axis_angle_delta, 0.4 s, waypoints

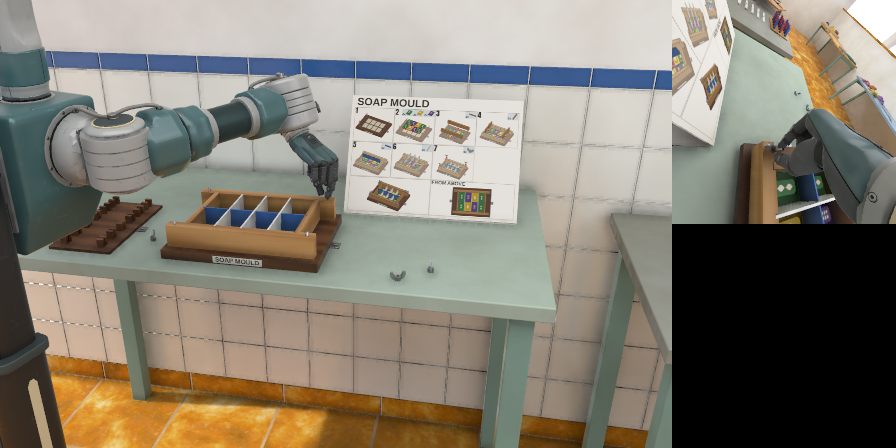R 637 -209 97, -1 -6 -100, -20 -98 6, 0, tips 14 38 124, 16 58 126, 7 45 63, -10 43 56, -22 42 51. Base. Camera -636 -881 669, 81 41 -42, 45 -89 -1

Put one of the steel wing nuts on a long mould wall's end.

position: 0.0 0.6 0.0; rotation: 0.99 -0.17 0.01 2.7; gripper: 2.2; thumb: 0.0 -1.6 0.0; index: -0.1 1.6 -0.2; middle: 0.0 -0.1 0.9; ring: 0.0 -0.3 0.8; little: 0.0 -0.1 0.6
base: 0.0 0.0 0.0
